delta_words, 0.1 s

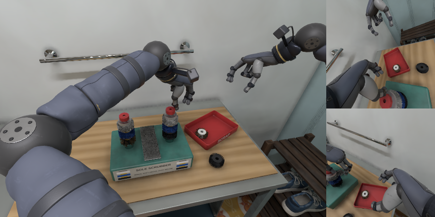R 268 295 547, -40 90 -17, -39 0 92, 65, tips 15 7 124, 24 86 125, 7 86 125, -10 40 66, -21 39 59. L 65 350 494, 0 100 0, -67 0 -74, 38, tips 13 -24 123, 23 -78 125, 7 -77 125, -10 -40 66, -21 -39 60. Base. Camera 576, 0 60 80, 100 0 0

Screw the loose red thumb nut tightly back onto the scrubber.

R left 1 up 1 near 1 tipaway 0 open 1t500499500i500500500m500500500r500501499l500501500 L left 8 down 1 near 14 ccw 7 open 5t505504501i500500500m500500500r500500500l500500500 B500500500
